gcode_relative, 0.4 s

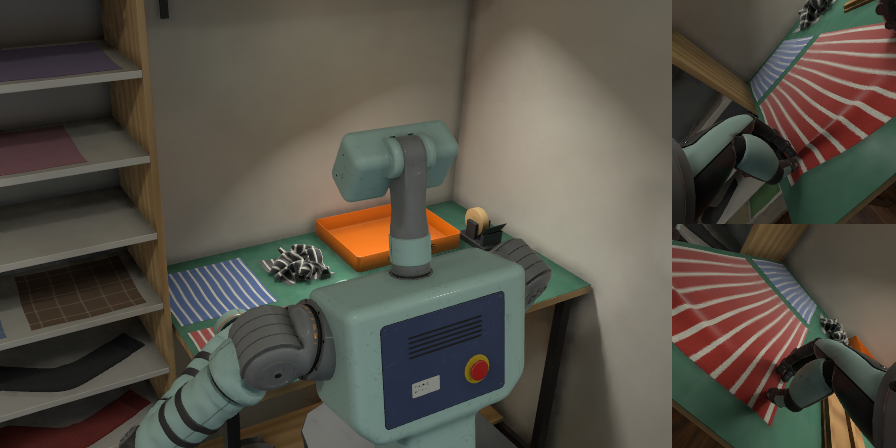R 452 -43 13, 2 0 -100, 100 0 2, 20, tips 13 24 104, 18 58 106, 4 56 105. L 451 168 11, 2 0 -100, -100 0 -2, 0, tips 13 -32 102, 18 -44 104, 4 -44 104. Base. Camera -784 619 1013, 78 -44 -44, -48 -87 2

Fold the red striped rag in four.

T1 G91 G1 X1.9 Y1.6 Z8.6 A0.0 B0.0 C0.0 S28.5
T1 M100 (index) 0.2 -2.2 -0.3
T1 M100 (middle) -1.2 0.5 -0.8
T2 G91 G1 X0.2 Y-0.5 Z1.5
T2 M100 (thumb) 1.3 -11.7 -6.2
T2 M100 (index) -1.1 7.6 -3.6
T2 M100 (middle) 0.0 5.0 -2.6
